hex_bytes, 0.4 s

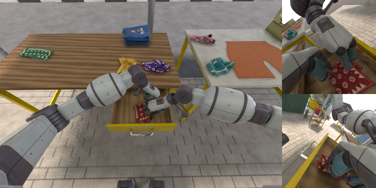R 66 656 292, -16 99 3, -99 -16 -1, 0, tips 22 51 151, 29 71 154, 6 69 153. L 55 658 380, -17 99 -3, -99 -17 -1, 0, tips 23 -54 151, 31 -71 154, 6 -66 152. Base. Head 0 56. Camera 1405, 0 83 56, 100 0 0

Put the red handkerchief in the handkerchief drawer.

80378882F800800800FFF8008008008008008008008008007F679183A800800800FFF800800800800800800800800800800800800800800
